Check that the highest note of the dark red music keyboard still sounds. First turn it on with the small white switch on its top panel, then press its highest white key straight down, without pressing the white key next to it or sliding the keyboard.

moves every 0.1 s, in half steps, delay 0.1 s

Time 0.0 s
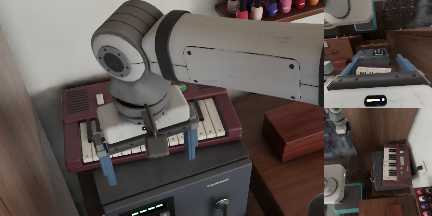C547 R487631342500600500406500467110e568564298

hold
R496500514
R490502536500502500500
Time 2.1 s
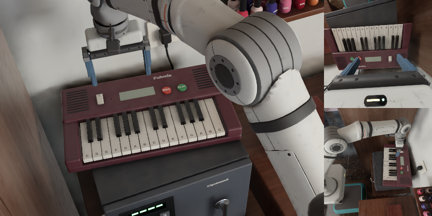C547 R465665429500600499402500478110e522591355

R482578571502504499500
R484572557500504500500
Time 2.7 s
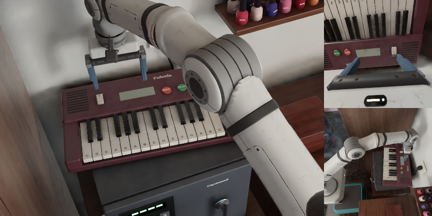C547 R461685445500600499402500481110e515611370

hold
hold
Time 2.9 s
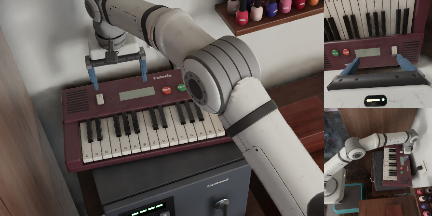C547 R461685445500600500402500481110e514612371

hold
R500500500
R500506503
R501514507
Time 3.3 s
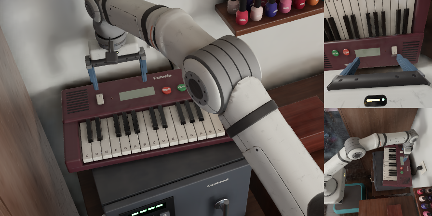C547 R461685445500600500402500481110e515612370

R501518507
R502520506
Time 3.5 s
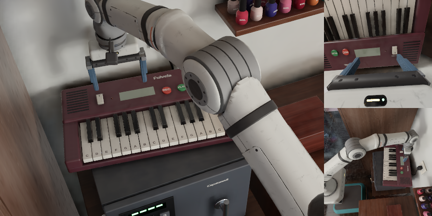C547 R461686446500600500402500481110e514613371

R501518502
R500518500
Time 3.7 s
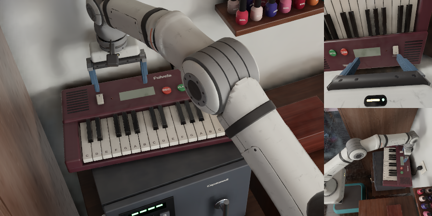C547 R461689446500600500402500481110e514614372

R498516501
R498514504
